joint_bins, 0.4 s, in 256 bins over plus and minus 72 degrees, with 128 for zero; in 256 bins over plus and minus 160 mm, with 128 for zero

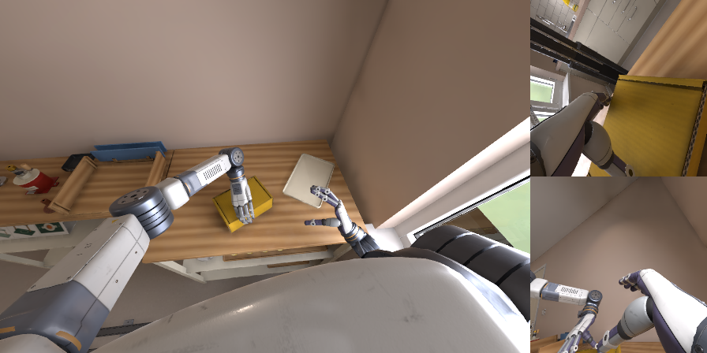R joints -39 25 7 103 -10 60 76, 328 -246 217, 56 82 -8, 51 -27 82, 96, tips 15 -12 123, 21 105 124, 4 106 126, -12 107 122, -28 103 103. L joints 61 -4 -87 43 95 -95 -156, 476 -49 75, -2 -28 -96, 96 -29 7, 96, tips 17 33 110, 20 -114 119, 4 -120 116, -12 -120 114, -28 -112 97. Torso joints 857. Base. Head -18 53. Camera 120 -22 740, 57 -18 -80, -30 -95 0

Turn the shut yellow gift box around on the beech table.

128 128 128 128 128 128 128 255 128 128 128 128 128 128 128 128 128 128 128 128 128 128 128 128 126 127 126 127 126 124 255 128 128 128 128 128 128 128 128 128 128 128 128 128 128 128 128 128 128 128 128 128
